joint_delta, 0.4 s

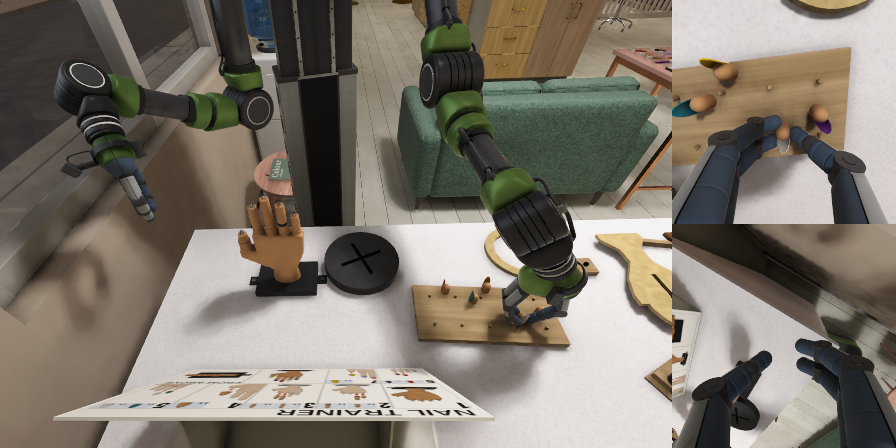R joints 59 -6 126 51 -99 120, 353 -450 173, 20 7 -98, -92 -33 -21, 25, tips 0 -22 146, 12 21 147, -12 21 147. L joints -7 37 46 -39 -70 -103, 701 210 34, 0 0 -100, 50 87 0, 8, tips 0 14 146, 12 -11 147, -12 -12 147. Torso joints 787. Camera 920 -194 584, -70 16 -69, 26 97 -3

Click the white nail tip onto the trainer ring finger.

R500500500500500500501t500500500i500500500m500500500 L500495524504486487492t500491496i500508497m500507497
